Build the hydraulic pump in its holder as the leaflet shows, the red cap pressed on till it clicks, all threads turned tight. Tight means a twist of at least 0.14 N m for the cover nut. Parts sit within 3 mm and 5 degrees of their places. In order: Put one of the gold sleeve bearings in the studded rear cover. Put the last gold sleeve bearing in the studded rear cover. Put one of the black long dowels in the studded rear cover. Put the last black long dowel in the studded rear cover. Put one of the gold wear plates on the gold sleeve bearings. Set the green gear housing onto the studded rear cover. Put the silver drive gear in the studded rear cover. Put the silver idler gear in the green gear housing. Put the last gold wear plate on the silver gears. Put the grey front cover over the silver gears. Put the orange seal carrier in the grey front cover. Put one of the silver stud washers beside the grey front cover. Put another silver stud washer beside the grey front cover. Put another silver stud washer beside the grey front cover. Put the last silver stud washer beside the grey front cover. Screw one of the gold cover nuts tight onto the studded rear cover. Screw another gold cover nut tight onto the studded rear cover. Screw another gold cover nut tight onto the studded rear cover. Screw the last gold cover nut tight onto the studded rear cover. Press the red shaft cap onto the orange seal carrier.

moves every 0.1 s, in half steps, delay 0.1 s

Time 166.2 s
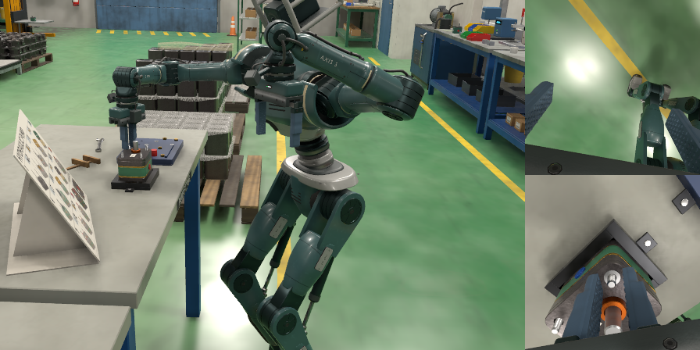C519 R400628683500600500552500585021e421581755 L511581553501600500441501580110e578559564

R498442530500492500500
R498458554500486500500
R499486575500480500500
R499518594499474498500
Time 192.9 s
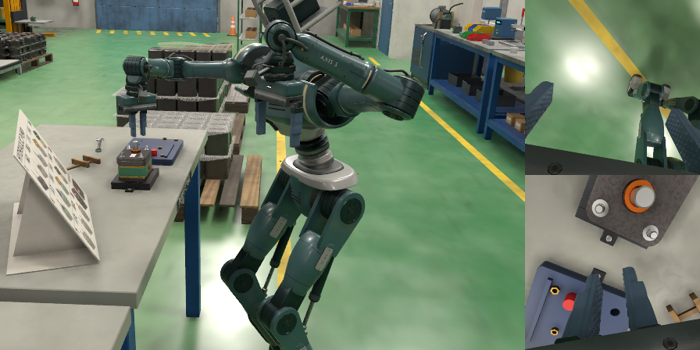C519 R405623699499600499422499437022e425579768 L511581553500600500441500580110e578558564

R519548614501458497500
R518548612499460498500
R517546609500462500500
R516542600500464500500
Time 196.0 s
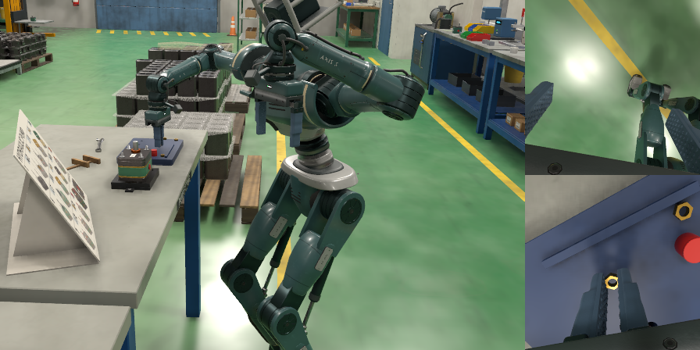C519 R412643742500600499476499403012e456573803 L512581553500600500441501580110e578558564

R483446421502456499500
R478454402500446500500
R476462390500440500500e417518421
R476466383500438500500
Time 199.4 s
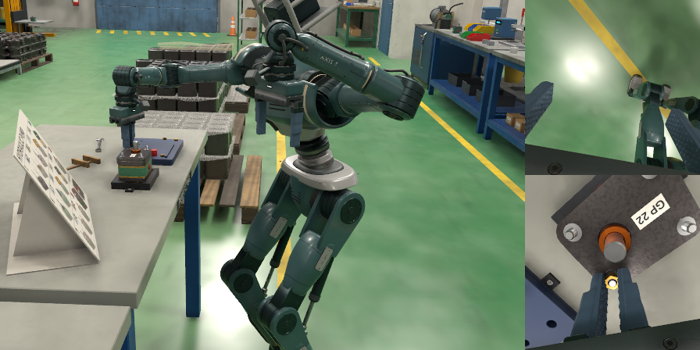C519 R400628683500600500446500416012e421583755 L512581553500600500441501580110e578558564

R500502500500612500500
R500502500500612500500
R500502500500614500500
R500502500500616500500
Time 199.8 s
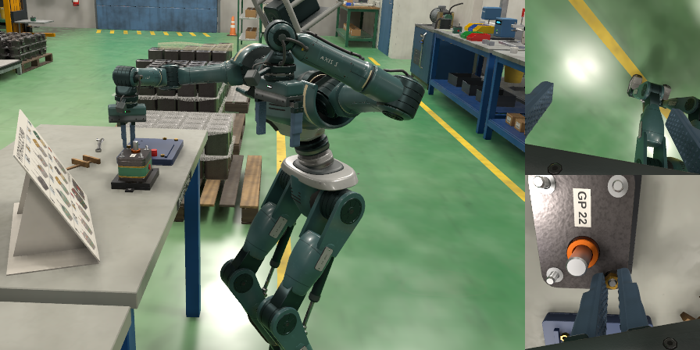C519 R400628683500600500401500485012e421585755 L512581553500600500441501580110e578558564

R500502500500614500500
R500502500500614500500
R500502500500612500500e500500500
R500502500500612500500
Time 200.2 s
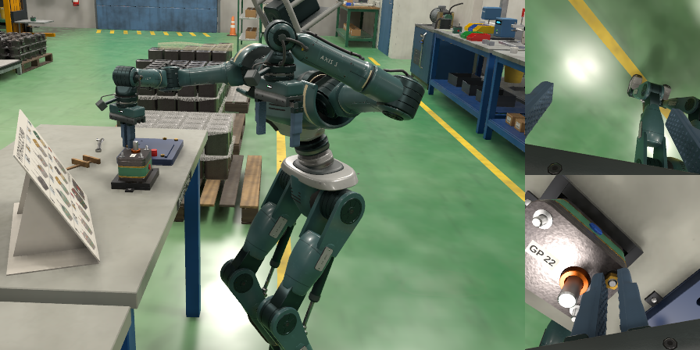C519 R400628683500600500425500566012e421586754 L512581553500600500441501580110e578558564

R500502500500614500500
R502502499500614500500
R502502499500612500500
R502502499500614500500
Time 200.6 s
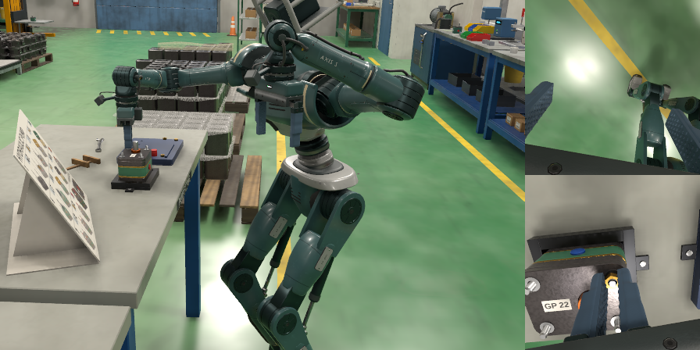C519 R400628683500600500501500600012e421587754 L512581553500600500441501580110e578558564

R502502499500614500500
R502502499500612500500
R501502497500614500500
R501502497500614500500
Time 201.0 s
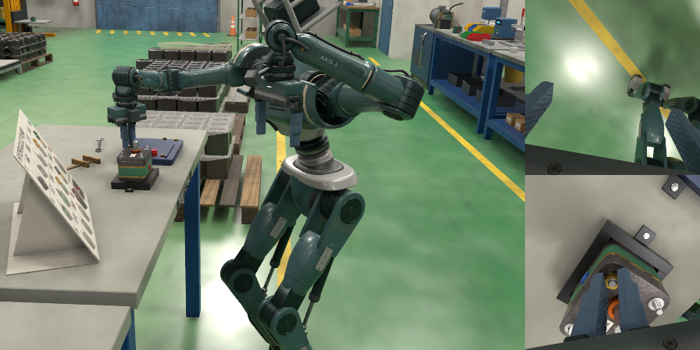C519 R400628683500600500576500565012e422589754 L512581553501600500441501580110e578558564

R501502497500604500500
R501500497500564500500
R501500497500522500500
R501500497500504500500
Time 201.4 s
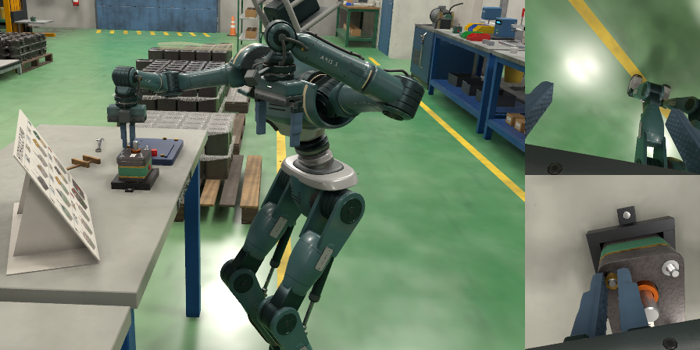C519 R400628683500600500600500502012e422590753 L512581553500600500441501580110e578558564

hold
hold
R501500497500498500510
R501500497500498500506
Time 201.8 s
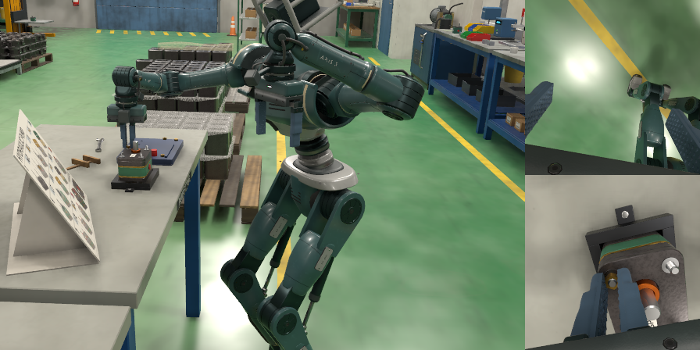C519 R400628683500600500600500497012e422590753 L512581553501600500441501580110e578558564

R500500500
hold
R498500501500492500500
R500500500500452500500
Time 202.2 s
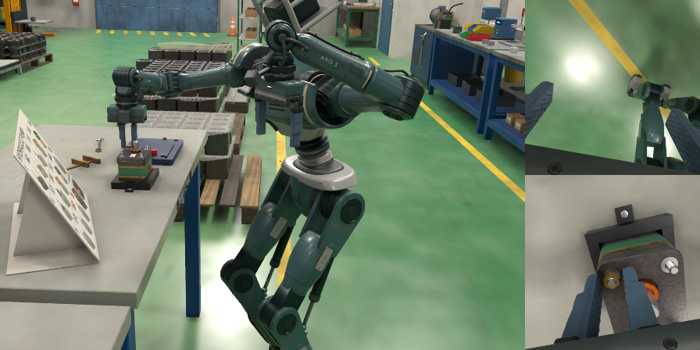C519 R400628683500600500600500498022e422590753 L512581553500600500441501580110e578558564

R500500500500408500500
R500500500500390500500
R500500500500384500500
R500500500500386500500
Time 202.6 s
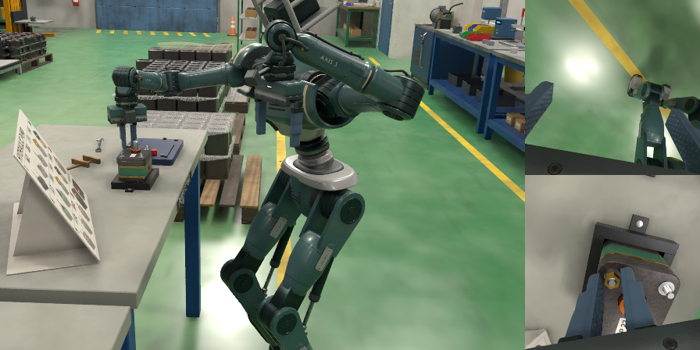C519 R400628683500600500585500553018e422589753 L512581553500600500441501580110e578558564

R500500500500384500500
R500498500500384500500
R500498500500384500500
R500500500500384500500
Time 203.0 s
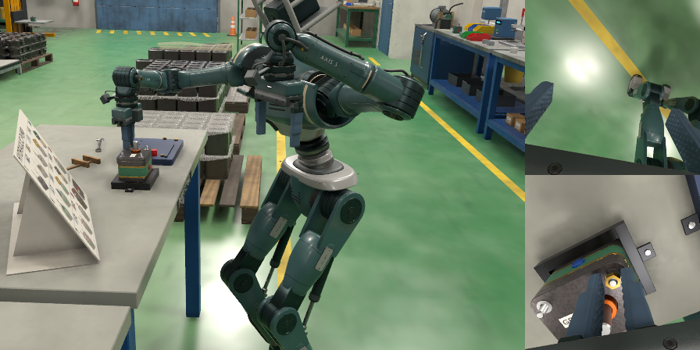C519 R400628683500600500515500599018e422588754 L512581553501600500441501580110e578558564

R500500500500384500500
R498500501500386500500
R498500501500384500500
R500500500500384500500
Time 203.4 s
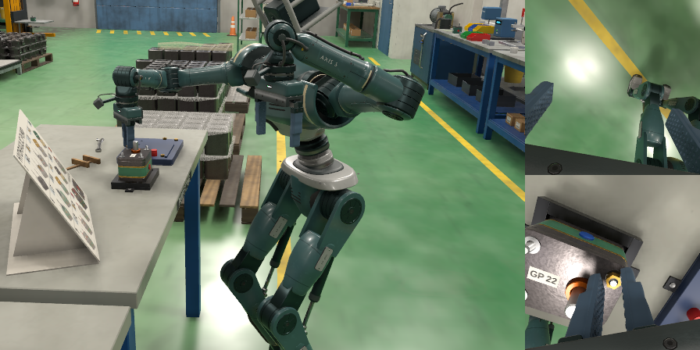C519 R400628683500600500434500575018e421586754 L512581553500600500441501580110e578558564

R500500500500386500500
R500500500500384500500e499490504
R500500500500384500500
R500498500500386500500
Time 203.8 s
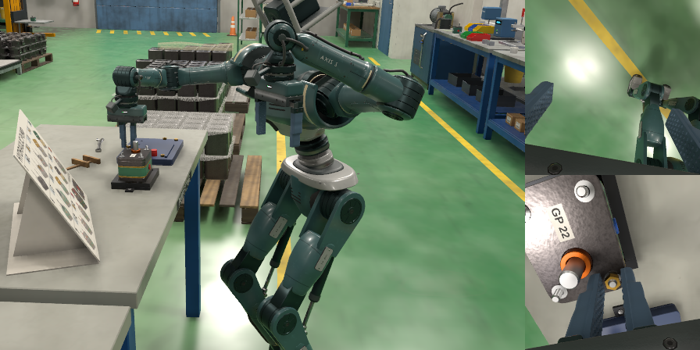C519 R400628683500600500400500497018e421585755 L512581553500600500441501580110e578558564

R500500500500384500500
R500500500500386500500
R500500500500386500500
R500500500502384499500
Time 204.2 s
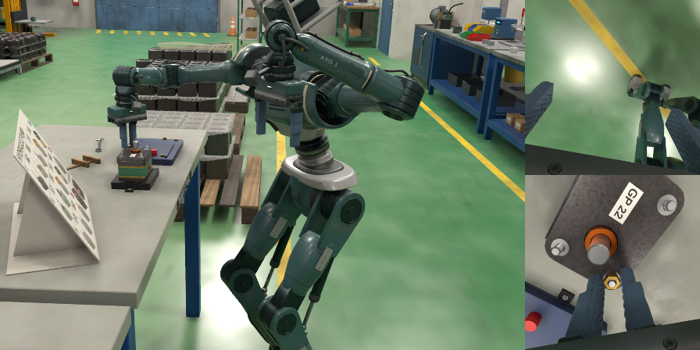C519 R400628683500600499438499422018e421583755 L512581553500600500441501580110e578558564

R500500500502384499500
R502500499500384500500
R500500500500394500500
R500500500500434500500
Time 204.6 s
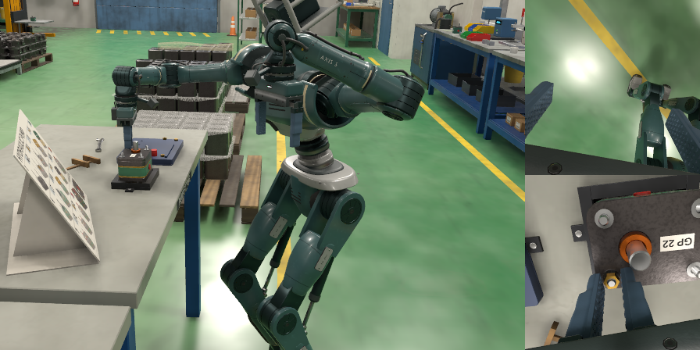C519 R400628683500600500520500402018e421583755 L512581553500600500441501580110e578558564

R500500500500478500500
R500500500500496500500
hold
R500500500500500500482
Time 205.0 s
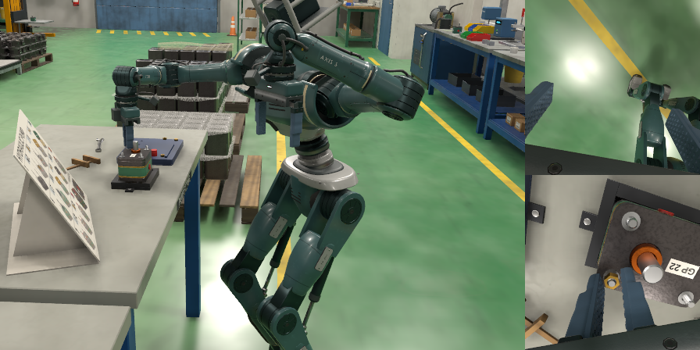C519 R400628683500600500549500413018e421582755 L512581553500600500441501580110e578558564

hold
hold
hold
R502500499500508500500
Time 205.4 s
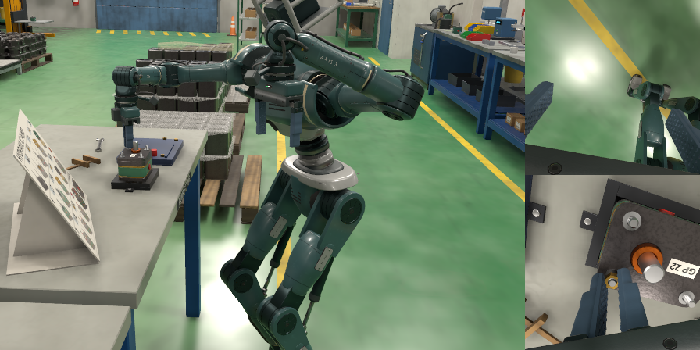C519 R400628683500600500549500413012e421582755 L511581553501600500441501580110e578558564

R502500499500550500500
R502500499500592500500
R500500500500610500500e500500500
R500500500500614500500
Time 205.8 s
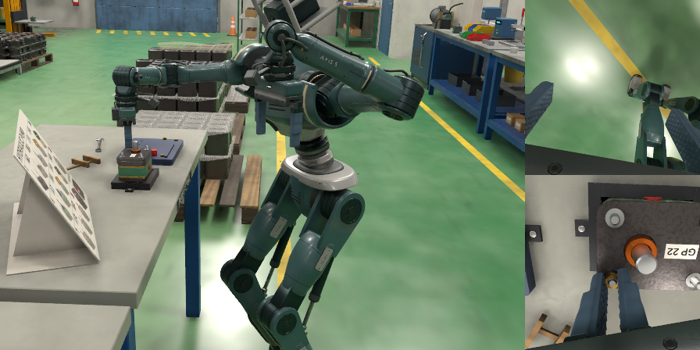C519 R400628683500600500514500401012e421583755 L511581553501600500441501580110e578558564

R500500500500616500500
R500500500500616500500
R500500500500614500500
R500500500498614501500
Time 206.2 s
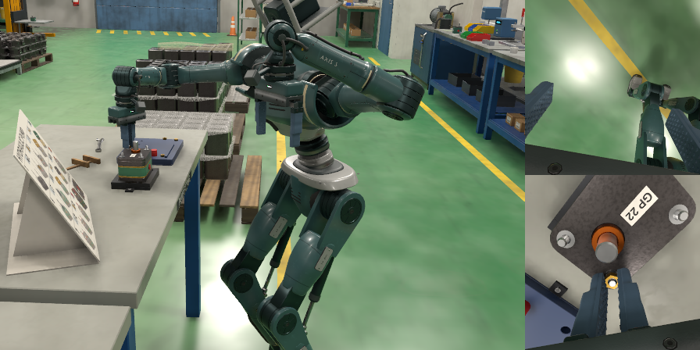C519 R400628683500600500433500426012e421583755 L512581553501600500441501580110e578558564

R500500500498616501500
R500500500500614500500
R500500500500614500500
R500500500500614500500
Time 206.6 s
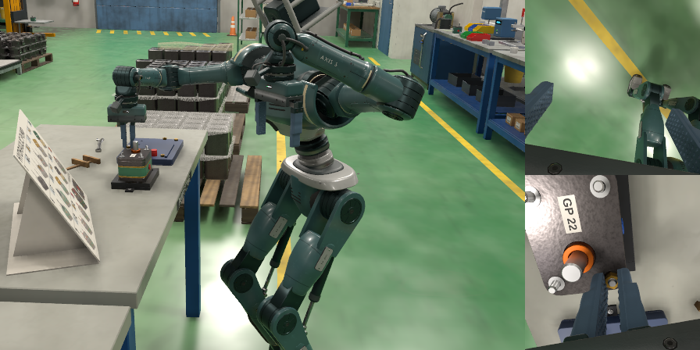C519 R400628683500600500400500503012e421585755 L512581553501600500441501580110e578558564

R500500500500616500500e499500498
R500500500500616500500
R500500500500614500500
R500500500500614500500
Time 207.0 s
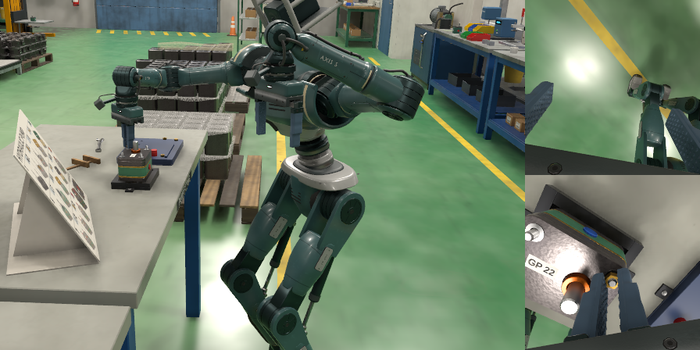C519 R400628683500600500438500579012e421586754 L512581553501600500441501580110e578559564

R500500500500614500500
R500500500500614500500
R500500500500616500500
R500500500500616500500
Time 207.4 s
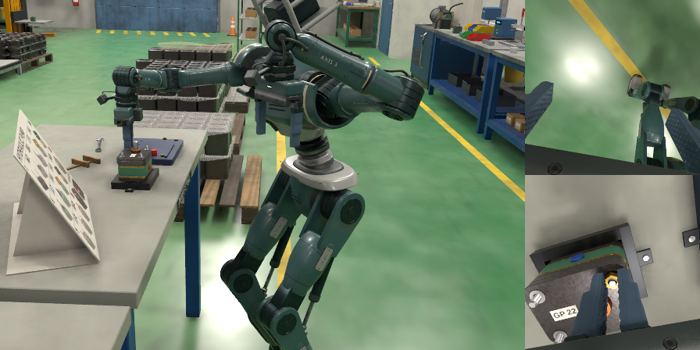C519 R400628683500600500520500598012e422587754 L512581553500600500441501580110e578559564

R500500500500616500500
R500500500500616500500
R500500500500614500500
R500500500500606500500
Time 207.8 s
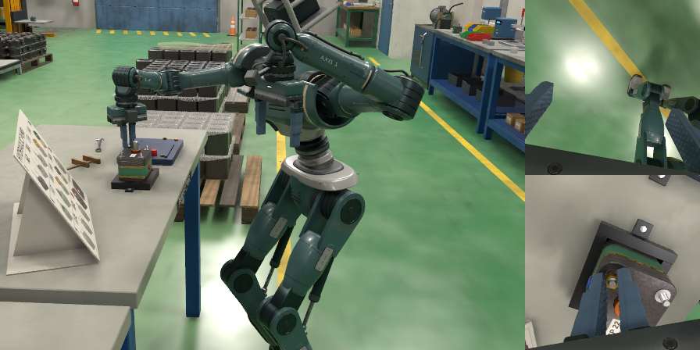C519 R400628683500600500588500547012e422589753 L512581553500600500441501580110e578559564

R500500500500566500500
R500500500500524500500
hold
hold
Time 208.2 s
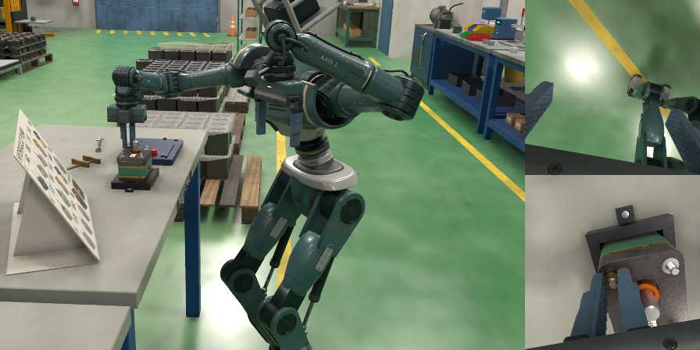C519 R400628683500600500600500498012e422590753 L512581553500600500441501580110e578559564

R500500500500500500510
R500500500500500500506
R500500500500492500500
R500500500500450500500
